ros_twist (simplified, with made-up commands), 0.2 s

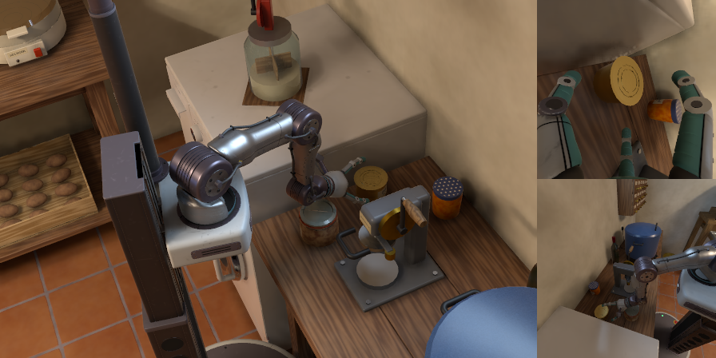R 459 265 858, 71 47 -52, 70 -58 42, 118, tips 0 -66 123, 57 33 123, -57 33 123. Camera 101 -1173 2405, 6 70 -71, 98 -19 -10

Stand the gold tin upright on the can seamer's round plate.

twist: {linear: {x: 0.082, y: 0.042, z: -0.048}, angular: {x: -0.08, y: 0.10, z: -0.05}}
gripper: {position: 0.119}
thumb: {thumb_x: 0.000, thumb_y: -0.008, thumb_z: 0.000}
index: {index_x: 0.000, index_y: 0.000, index_z: 0.000}
middle: {middle_x: 0.000, middle_y: 0.000, middle_z: 0.000}
